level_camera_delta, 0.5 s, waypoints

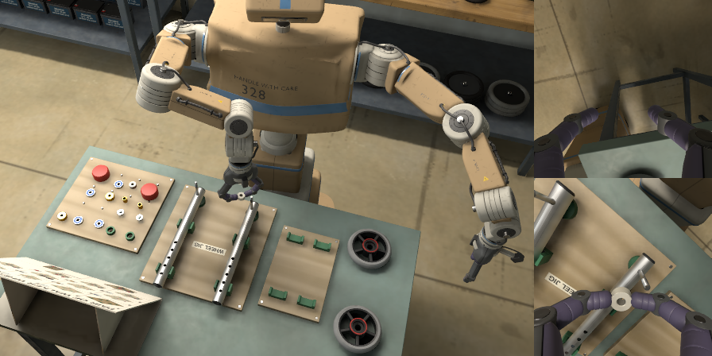R -57 1226 830, -1 100 0, 94 0 34, 16, tips 0 -18 130, 0 14 130. L 557 1264 637, 0 100 0, -46 0 -89, 56, tips 0 37 146, 0 -36 147. Base. Camera 1344, 1 81 59, 100 -1 0

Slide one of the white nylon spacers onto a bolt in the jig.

R533500497500500499486t500506498i500491495 L499500500500500500501i500500500 B500500500
